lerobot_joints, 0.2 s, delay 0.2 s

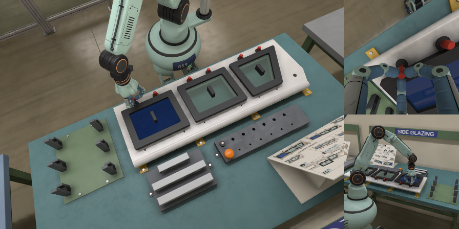R joints 53 17 112 11 46 -89, 252 -351 91, 0 0 -100, 88 48 0, 11, tips 0 -14 131, 12 7 132, -10 6 132. Torso joints 232. Base. Camera 809 -328 866, -46 11 -88, 43 90 -11
{"j1.pos": 53.1, "j2.pos": 17.1, "j3.pos": 111.8, "j4.pos": 10.8, "j5.pos": 45.9, "j6.pos": -88.8, "grip.pos": 7, "thumb_x.pos": 0.0, "thumb_y.pos": -14.0, "thumb_z.pos": 131.4, "index_x.pos": 12.0, "index_y.pos": 6.8, "index_z.pos": 131.7, "middle_x.pos": -10.5, "middle_y.pos": 5.9, "middle_z.pos": 131.6, "t1.pos": 232.2, "forward.pos": 0.0, "left.pos": 0.0, "turn_left.pos": 0.0}

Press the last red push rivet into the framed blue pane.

{"j1.pos": 52.9, "j2.pos": 17.9, "j3.pos": 112.2, "j4.pos": 11.1, "j5.pos": 44.6, "j6.pos": -88.9, "grip.pos": 0, "thumb_x.pos": 0.0, "thumb_y.pos": -2.2, "thumb_z.pos": 123.4, "index_x.pos": -5.0, "index_y.pos": -2.8, "index_z.pos": 118.2, "middle_x.pos": 6.5, "middle_y.pos": -4.1, "middle_z.pos": 117.6, "t1.pos": 232.2, "forward.pos": 0.0, "left.pos": 0.0, "turn_left.pos": 0.0}
